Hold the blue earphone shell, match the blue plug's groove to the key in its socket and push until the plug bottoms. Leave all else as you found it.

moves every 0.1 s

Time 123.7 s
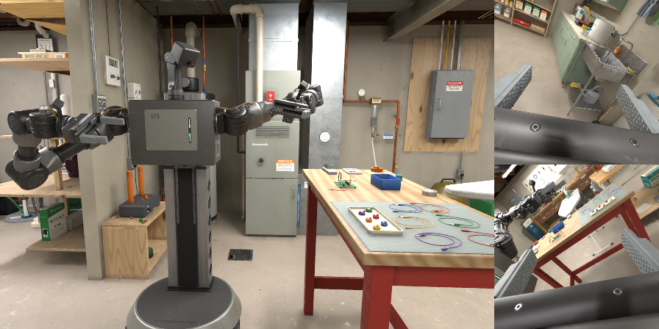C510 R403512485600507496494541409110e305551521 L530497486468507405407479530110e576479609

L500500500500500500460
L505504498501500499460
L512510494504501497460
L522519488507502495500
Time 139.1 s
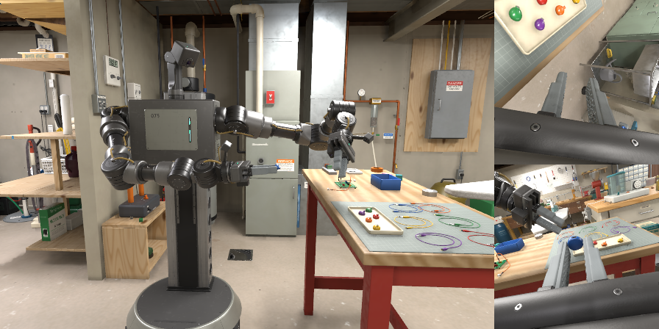C510 R525540478599491487487501401019e396548506 L576545485478566428441432456026e583524590

L532506506507490484500
L533506506507490484500
L534506507508489484500
L533506506508489484500
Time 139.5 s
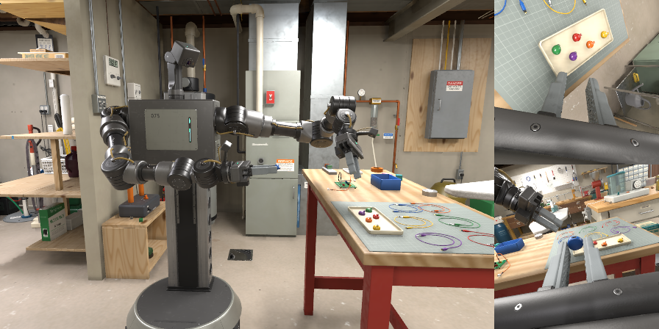C510 R525540478599491487487501401019e396548506 L589548487502575434436450441026e584521588

L534507506507489484500
L536508506507490484500
L537509508508490484500
L538510508508489484500
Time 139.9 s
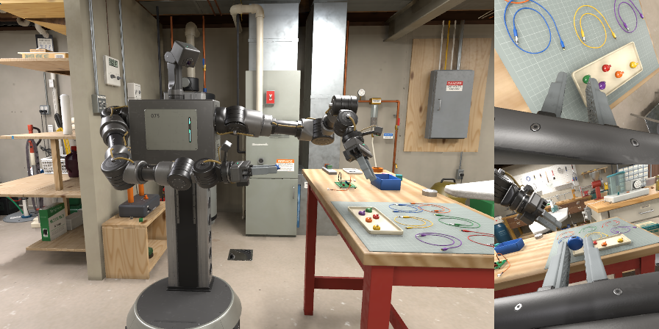C510 R525540478599491487487501401019e396548506 L604551490527578444437471429026e585518585

L542511508507489484500
L547514508507489484500
L549517509507490485500e500504494
L551518509506491486500e499507494
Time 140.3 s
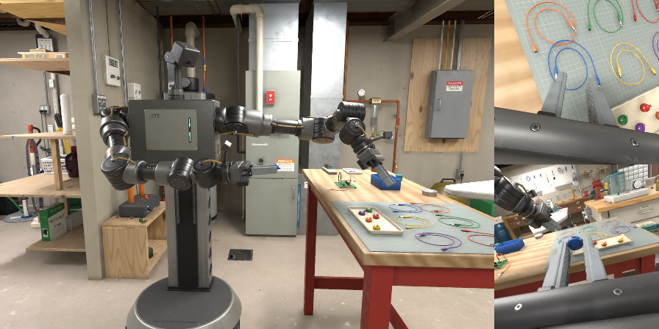C510 R525540478599491487487501401019e396548506 L622557493550575456443490418026e585517583

L546517508505493488500e499509497
L536514507504494491500e499507497
L522509504502496494500e500504500
L510503501
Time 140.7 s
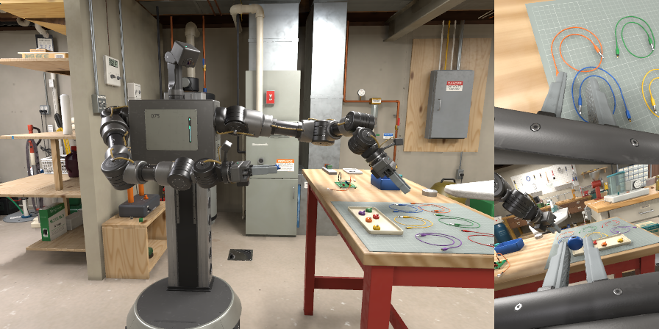C510 R525540478599491487487501401019e396548506 L635562496560571464449500414026e585520582

L503500501
L500499500
hold
L500500499500501500492
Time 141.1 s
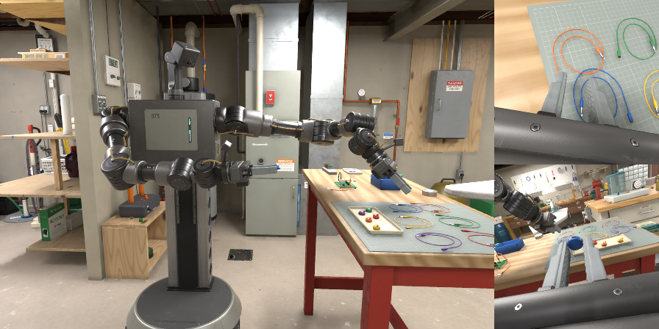C510 R525540478599491487487501401019e396548506 L636562496561571464449500414026e585520582

L502503498500503500500
L504508496500506500492
L506513495500509500492e498512506
L507515493500511500500e497516504
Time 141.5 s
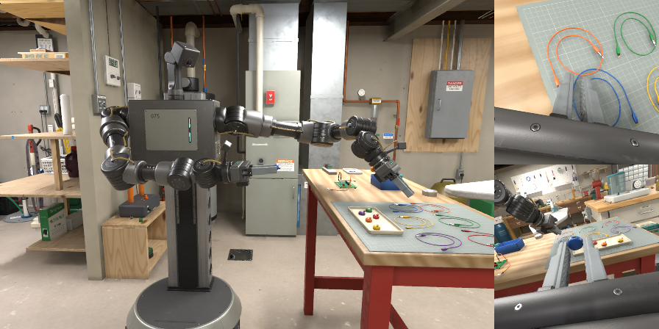C510 R525540478599491487487501401019e396548506 L637566494557571459441500419010e584521583

L506515494500509500500e498511504
L504514495499507500500
L501512498
L500508500
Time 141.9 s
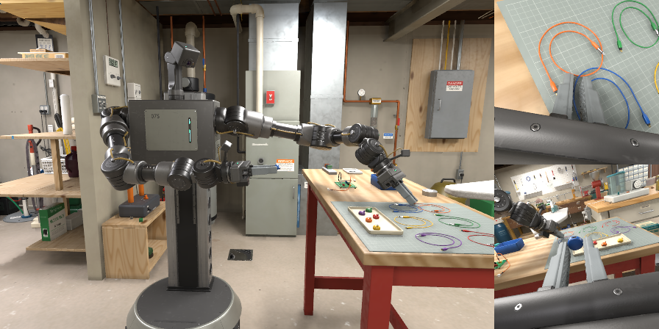C510 R525540478599491487487501401019e396548506 L639571492553571454435500424010e584525584

L500504500500500500503
hold
hold
L500501500500500500494
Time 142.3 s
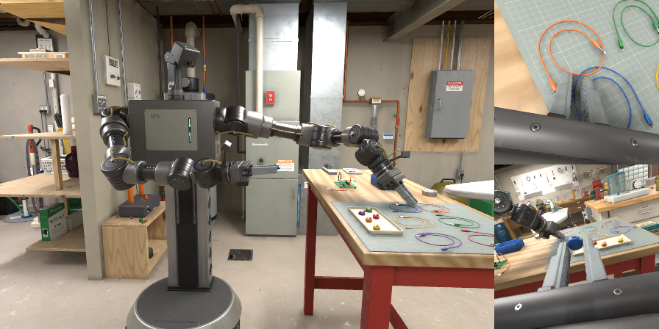C510 R525540478599491487487501401019e396548506 L639572492553571454435500424013e584525584

hold
L500500500500500500497
L500500500501500500497
hold
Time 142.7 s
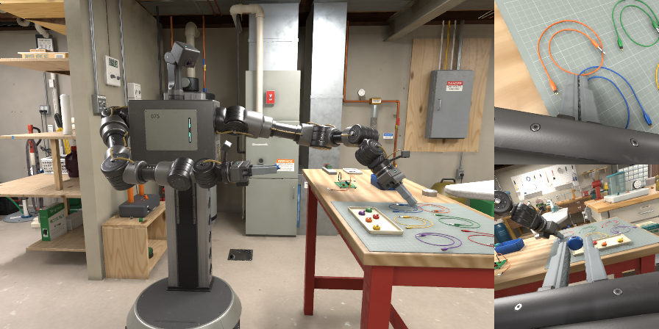C510 R525540478599491487487501401019e396548506 L639572492553571454435500424001e584525584

hold
L500500501
L503491500500500499500
L507481500499500499500
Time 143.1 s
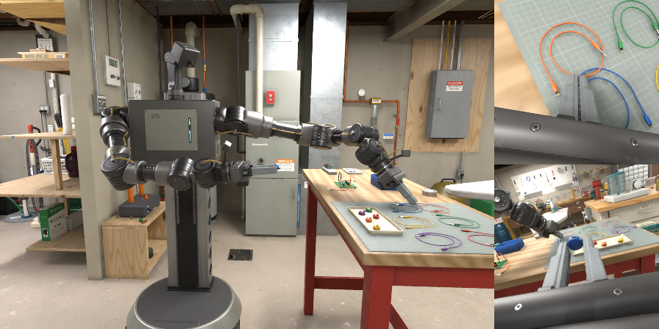C510 R525540478599491487487501401019e396548506 L640570492554571454435501424001e584525584

L514476499498500498500
L521478499498500498500
L527481498498500497500
L530482497497500496500
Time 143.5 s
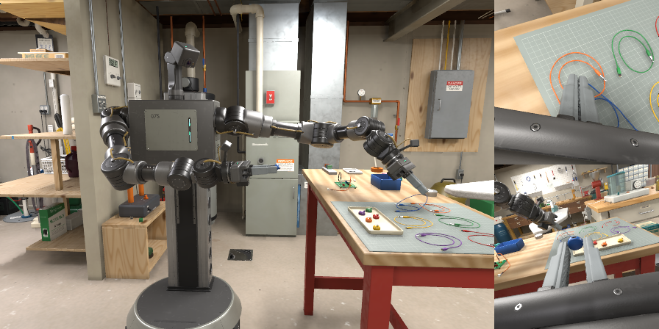C510 R525540478599491487487501401019e396548506 L649562492556568452435500424001e584522582

L530483497497500496500
L530484498497500496500
L526485498497500497500
L522488499497500497500
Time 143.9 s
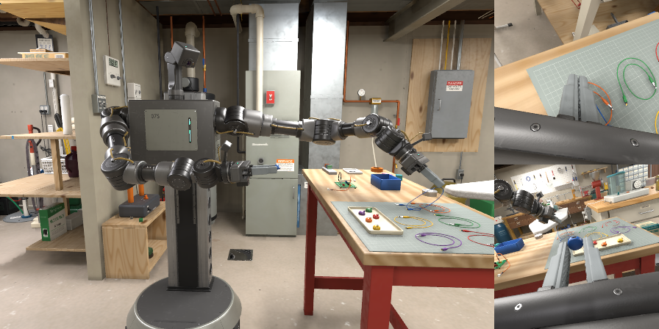C510 R525540478599491487487501401019e396548506 L660556491558563449434500425001e585518578

L514492499
hold
hold
hold
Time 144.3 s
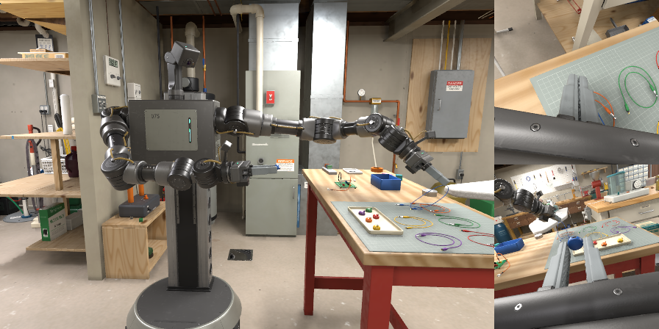C510 R525540478599491487487501401019e396548506 L663554490559562448434500425001e585517577

hold
hold
L506492500499500499500
L512484499498501498500
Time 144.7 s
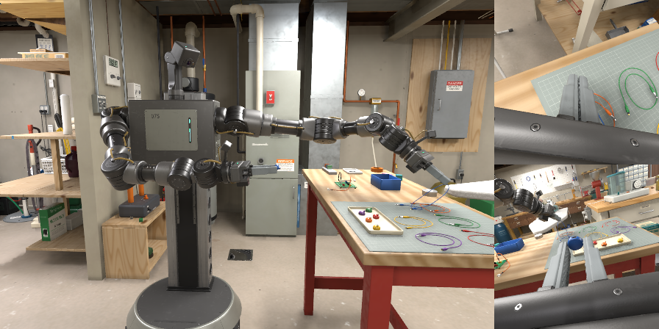C510 R525540478599491487487501401019e396548506 L664553490560561448434500425001e585517576

L516478498498502497500
L515477499498502497500
L513475499
L508472499498501499500
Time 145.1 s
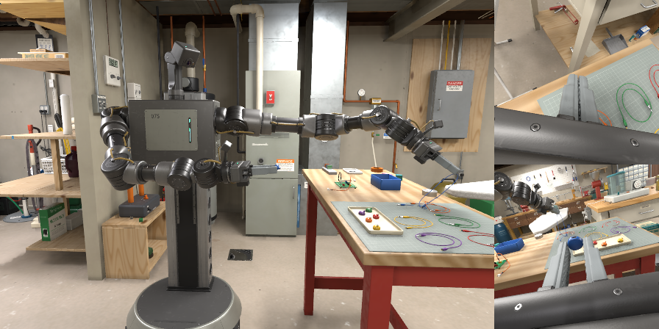C510 R525540478599491487487501401019e396548506 L670543490560558445432500426001e585513573

L498470498499502499500
L488471499500503500500
L480472499502503501500
L475474499502503501500
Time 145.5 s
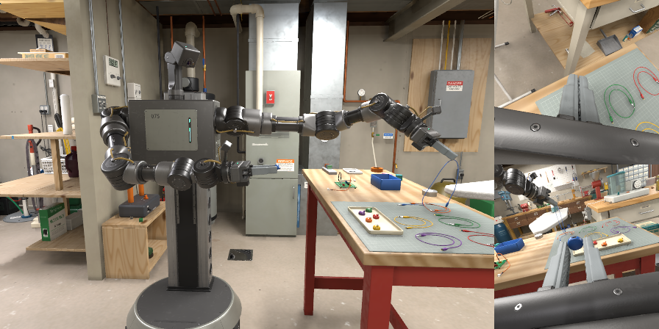C510 R525540478599491487487501401019e396548506 L665532489558558443430500429001e585511572

L473475499502502501500
L474477500502502502500
L478479500502502502500
L483484500501502502500
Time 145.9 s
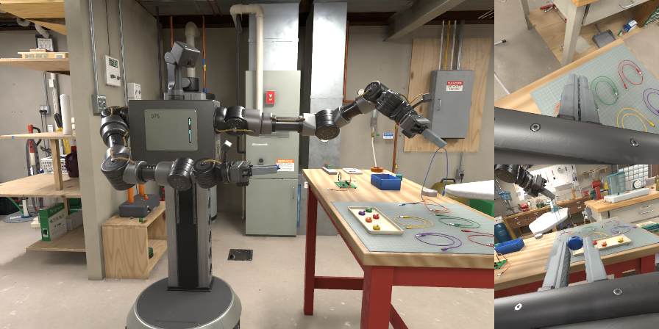C510 R525540478599491487487501401019e396548506 L655523489555561443428500431000e585510573

L490491499501501501500
hold
L499499500
hold
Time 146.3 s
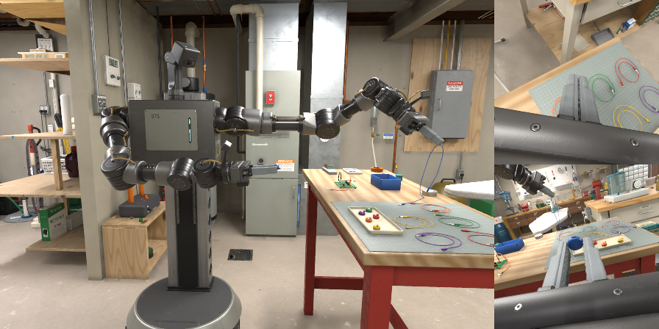C510 R525540478599491487487501401019e396548506 L654522489554561443427500431000e585509572

hold
L499500500
hold
hold
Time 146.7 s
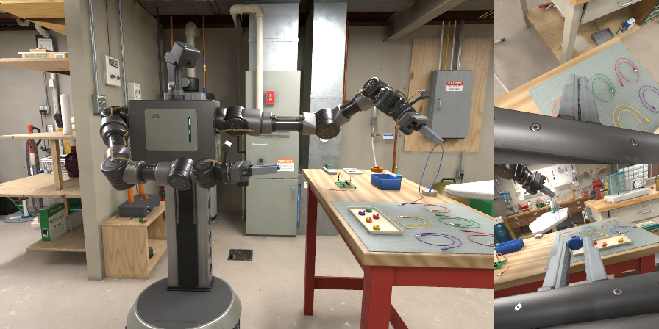C510 R525540478599491487487501401019e396548506 L654522489554561443427500431000e585509572

hold
hold
hold
hold
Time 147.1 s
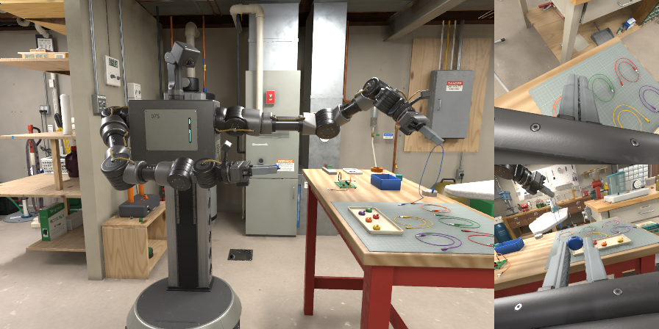C510 R525540478599491487487501401019e396548506 L654522489554561443427500431000e585509572

hold
hold
hold
hold
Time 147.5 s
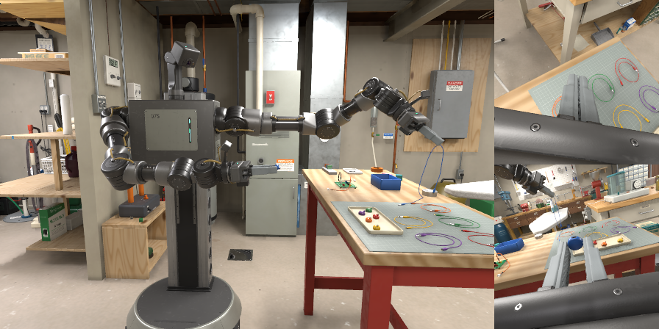C510 R525540478599491487487501401019e396548506 L654522489554561443427500431000e585509572

hold
hold
hold
hold
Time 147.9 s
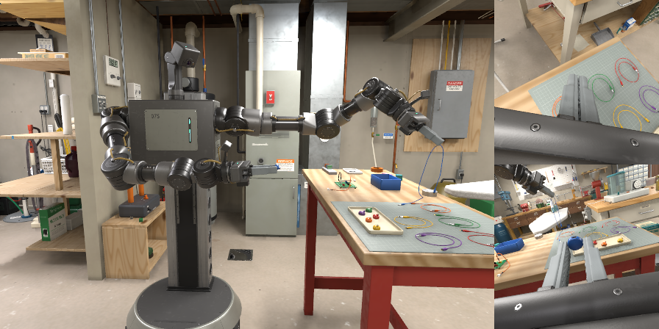C510 R525540478599491487487501401019e396548506 L654522489554561443427500431000e585509572

hold
hold
hold
L489501496500501500500
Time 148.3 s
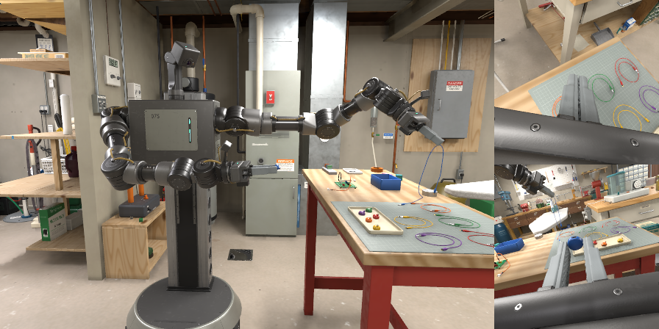C510 R525540478599491487487501401019e396548506 L654522489554561443427500431000e585509572

L478503491
L470505487501502501500
L467505485
L465505484501502501500
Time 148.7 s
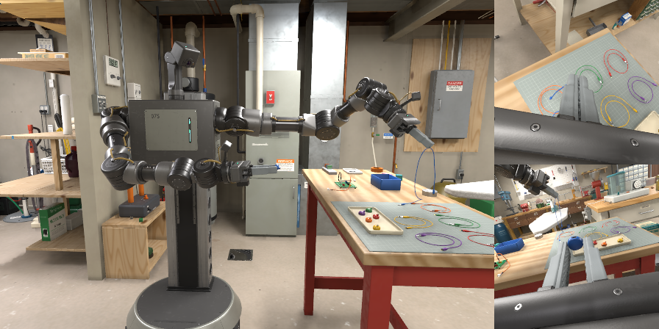C510 R525540478599491487487501401019e396548506 L642524484553562442426500433000e585511572

L465505484500502501500
L465505485500502501500
L465506485501502501500
L465506484501502501500
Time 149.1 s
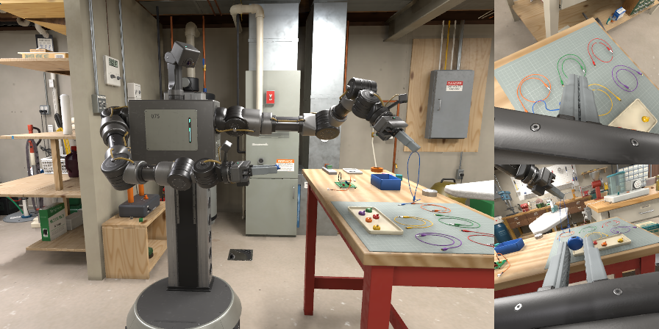C510 R525540478599491487487501401019e396548506 L628526477551563441424500435000e585510572

L465507485501503501500
L467511492501503501500
L470516500502503502500
L480522511503503503500e501508511
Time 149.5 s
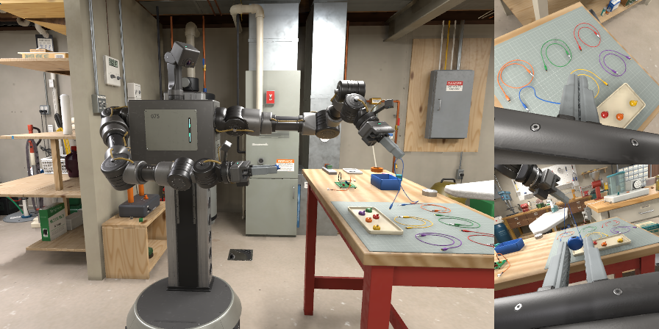C510 R525540478599491487487501401019e396548506 L615532475548565441422500437000e585510571

L490525519503503503500
L497527525503503503500
L498526526503503503500
L499526526504503502500e498517524
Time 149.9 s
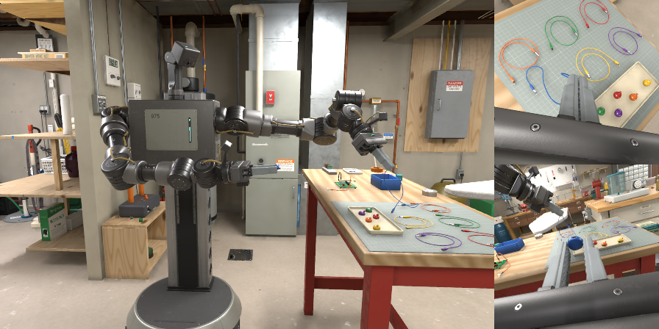C510 R525540478599491487487501401019e396548506 L613542485543569442420500441000e585517578

L498526526504502502500
L498526526503502502500
L498525525503502503500e495517523
L499526526503503503500e494512526
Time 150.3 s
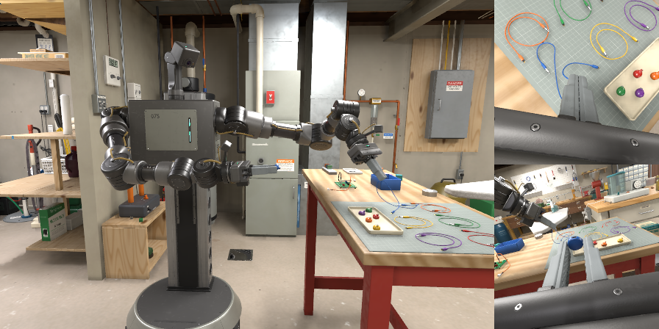C510 R525540478599491487487501401019e396548506 L613553495539573444418500443000e583524588

L499525526503503502500e494509526
L499526527503502502500
L498524525503502502500
L498520520503502502500
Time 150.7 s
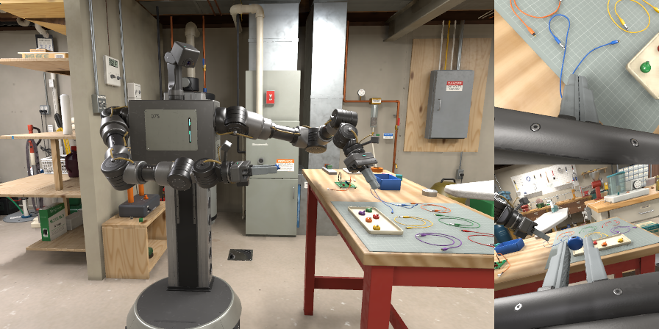C510 R525540478599491487487501401019e396548506 L612563505535576446416500446000e581529598

L499515515502502502500
L499508508501501501500
hold
hold
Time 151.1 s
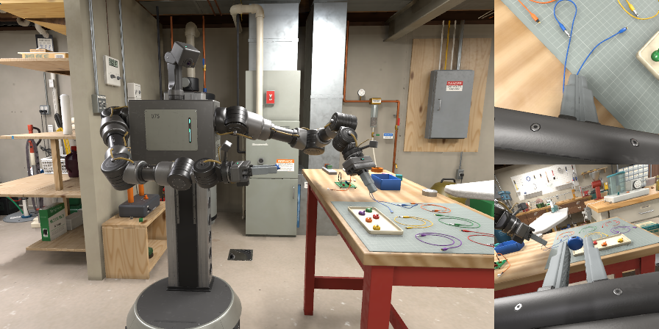C510 R525540478599491487487501401019e396548506 L612566508533578446415500447000e579531601

hold
L500500500
hold
hold
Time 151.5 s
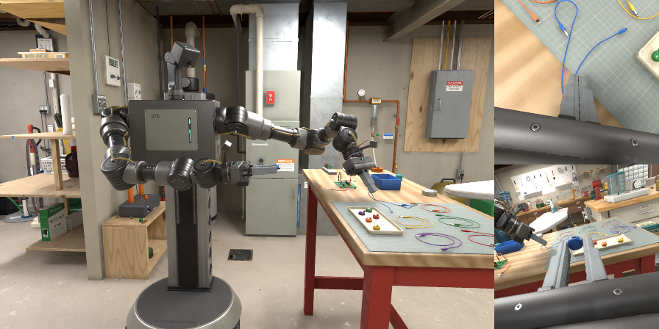C510 R525540478599491487487501401019e396548506 L612566508533578447415500447000e579531601

hold
hold
hold
hold
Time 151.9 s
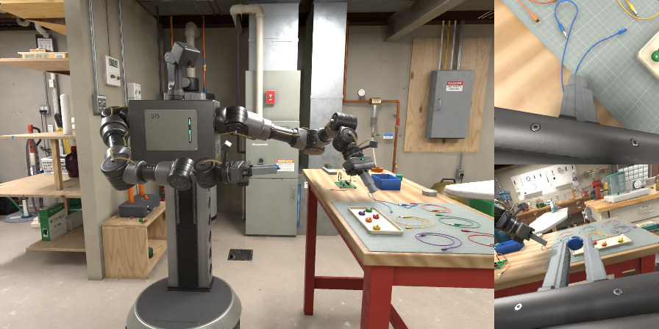C510 R525540478599491487487501401019e396548506 L612566508533578447415500447000e579531601

hold
hold
hold
hold
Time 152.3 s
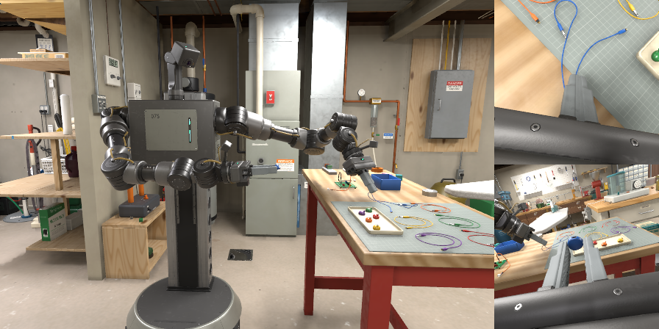C510 R525540478599491487487501401019e396548506 L612566508533578447415500447000e579531601

hold
hold
hold
hold
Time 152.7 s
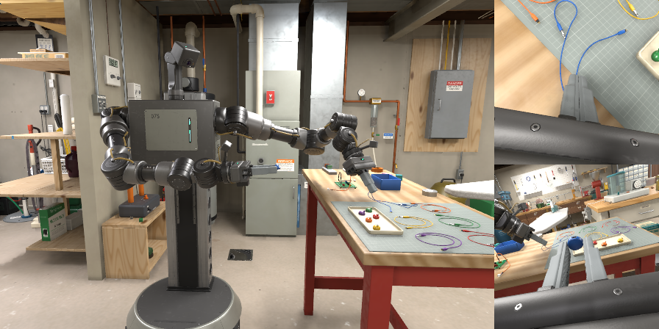C510 R525540478599491487487501401019e396548506 L612566508533578447415500447000e579531601

hold
hold
hold
hold
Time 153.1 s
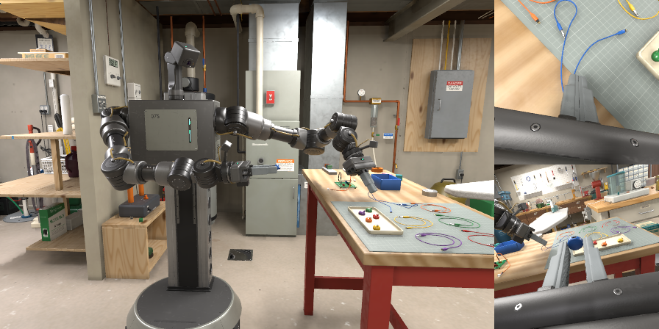C510 R525540478599491487487501401019e396548506 L612566508533578447415500447000e579531601

hold
hold
hold
hold
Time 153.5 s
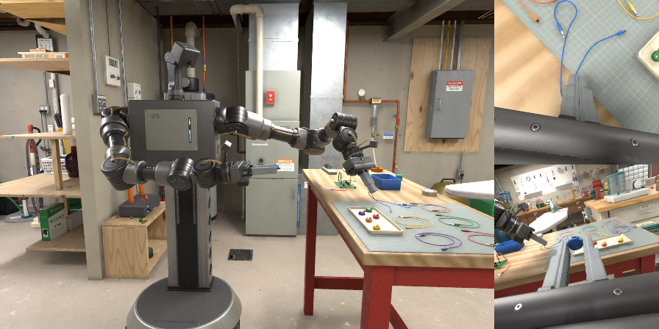C510 R525540478599491487487501401019e396548506 L612566508533578447415500447000e579531601

hold
hold
hold
hold
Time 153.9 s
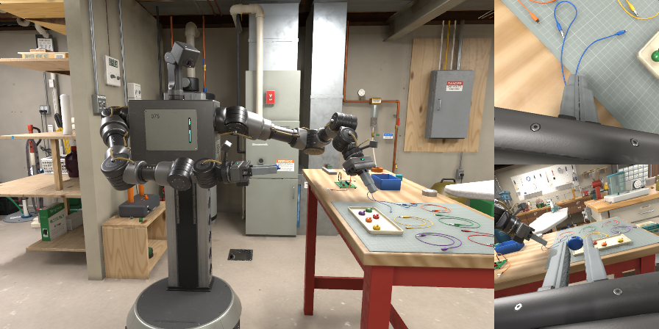C510 R525540478599491487487501401019e396548506 L612566508533578447415500447000e579531601

hold
hold
hold
hold
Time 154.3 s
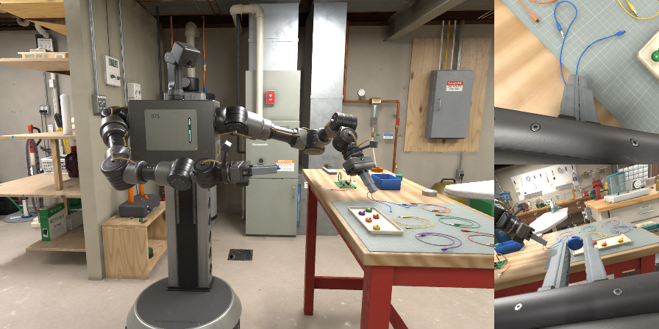C510 R525540478599491487487501401019e396548506 L612566508533578447415500447000e579531601

hold
hold
hold
hold
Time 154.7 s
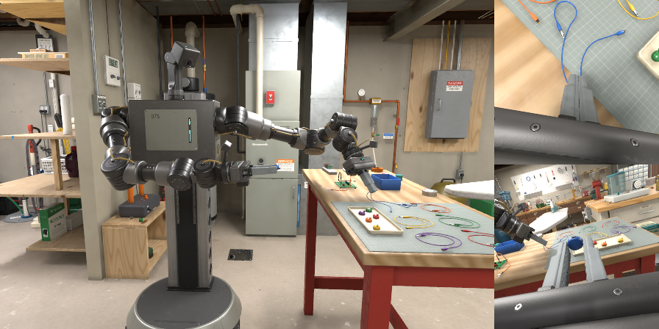C510 R525540478599491487487501401019e396548506 L612566508533578447415500447000e579531601

L500503500
L500507500500500500522
hold
hold
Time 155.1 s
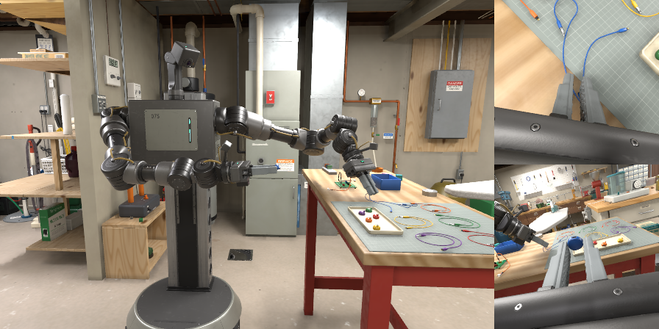C510 R525540478599491487487501401019e396548506 L612568508533578447415500447018e579532601

hold
L499499499500501500500
L500492493499504499500
L501485486498509499500
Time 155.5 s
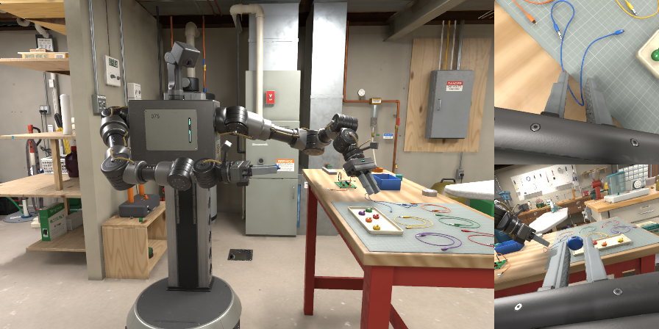C510 R525540478599491487487501401019e396548506 L612566506532577445413500450022e579532601

L501483480497514499500
L501485477496517499500
L501491477496518499500
L501497478496518499500
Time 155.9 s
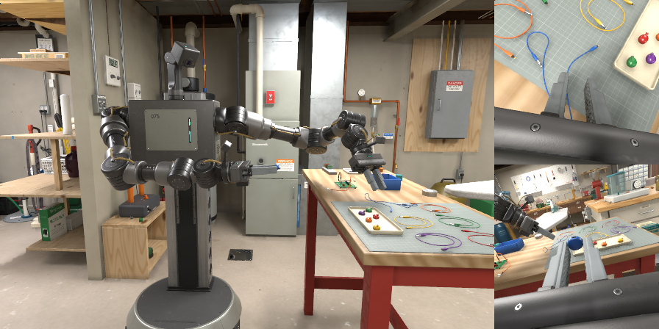C510 R525540478599491487487501401019e396548506 L613561497519574435404499471022e581530596

L500501478496519500500
L500502478495519500500
L500502479495519500500
L500502479495518500500
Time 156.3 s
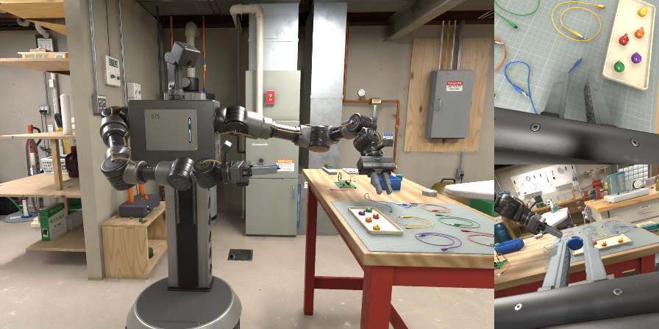C510 R525540478599491487487501401019e396548506 L613562489500570428400498498022e582527591

L500502479496518500500
L501502479496518499500
L501502481496517499500
L500503484496515500500
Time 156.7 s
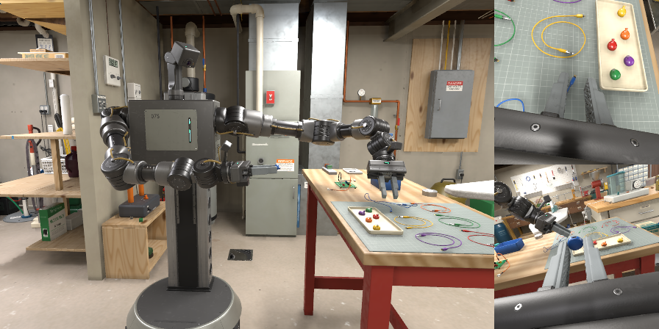C510 R525540478599491487487501401019e396548506 L613563480483566427402499522022e585519580

L500502489497511500500
L500500493498507500500
L500499497
hold
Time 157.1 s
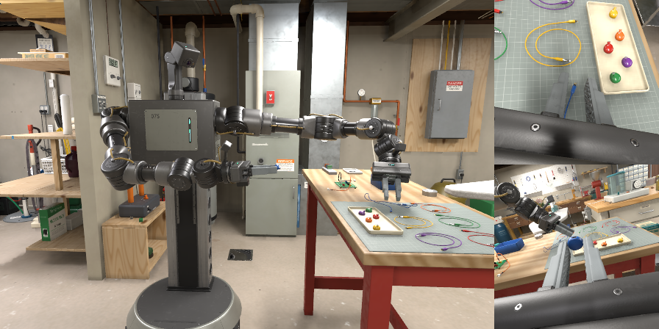C510 R525540478599491487487501401019e396548506 L614564478476564427405500531022e585514574

hold
L499503499500503500492
L498507498499506500500
L498510498497509501500
L498512498497509501500
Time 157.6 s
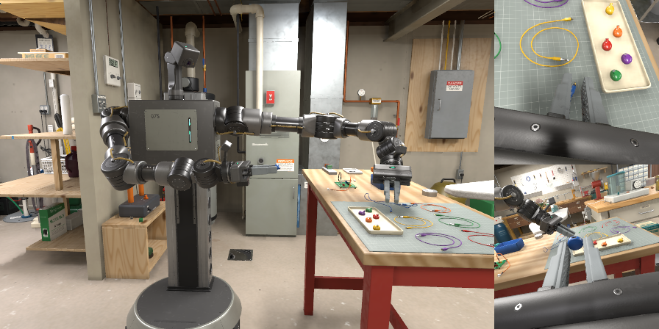C510 R525540478599491487487501401019e396548506 L613566477471563428407500537014e585512571

L499512499497508501500
L498512499498506501500
L498510500
L499507501500501500500
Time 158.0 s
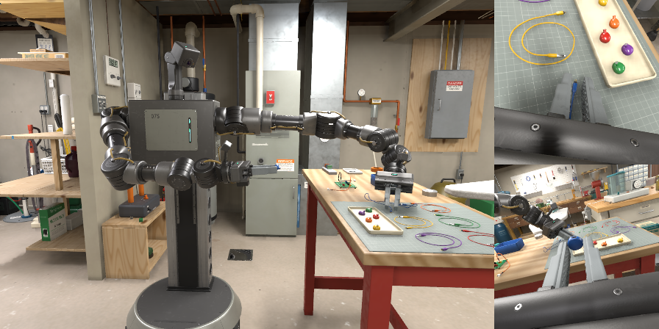C510 R525540478599491487487501401019e396548506 L612571477463560429411500545014e585510567

L500504501
hold
hold
L499500500500500500486
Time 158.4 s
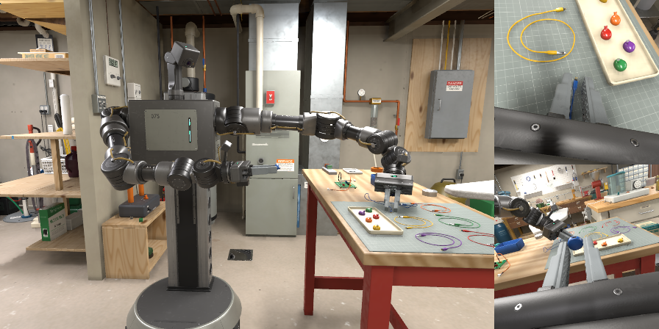C510 R525540478599491487487501401019e396548506 L613572477464560429411500545014e585510567

hold
hold
hold
L500499500
L500496500
